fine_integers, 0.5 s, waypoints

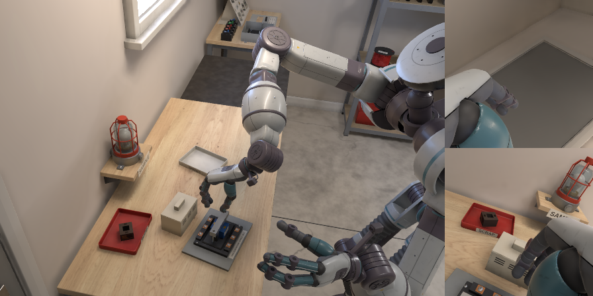R 746 41 1020, 14 12 -98, 84 -54 5, 32, tips 21 31 153, 30 84 154, 5 84 155. L 677 425 1290, 83 -53 18, -48 -84 -27, 119, tips 21 14 152, 30 -130 154, 6 -130 154. Camera 907 928 1952, -15 -78 -61, -99 15 5
74604,4126,102014,-27066,-14946,-2805,3211,2141,3128,15308,2999,8372,15450,541,8385,15456,67713,42500,128997,17188,-7736,22291,11900,2140,1350,15194,2993,-12957,15361,577,-13007,15449

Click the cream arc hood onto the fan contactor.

78606,-6543,101556,-24942,-13571,-6401,7306,2131,950,15312,3003,10539,15457,537,10549,15463,67837,42332,129052,17203,-7747,22288,11900,2135,1348,15195,2994,-12955,15362,577,-13005,15449
